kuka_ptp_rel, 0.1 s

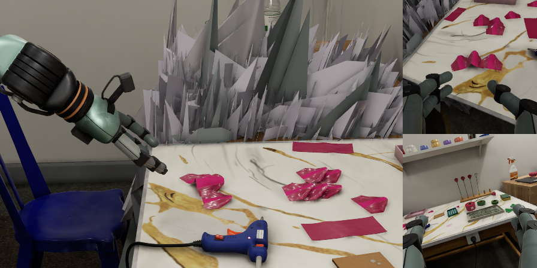R joints -2 17 86 109 -38 5, 586 -207 1052, 80 60 -7, 58 -79 -18, 126, tips 0 -75 146, 12 74 147, -12 74 147. L joints -6 -4 85 128 69 -15, 432 373 874, 24 69 -68, 89 -44 -13, 54, tips 0 36 146, 12 -35 147, -12 -35 147. Torso joints 892. Camera 1187 -285 1283, -65 67 -35, 72 69 -2

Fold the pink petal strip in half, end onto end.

R: PTP_REL {A1 0.03, A2 -0.03, A3 -0.01, A4 -0.06, A5 0.00, A6 0.03}
L: PTP_REL {A1 1.10, A2 1.09, A3 -1.49, A4 1.01, A5 -0.30, A6 0.26}
L: GRIP(54.9)
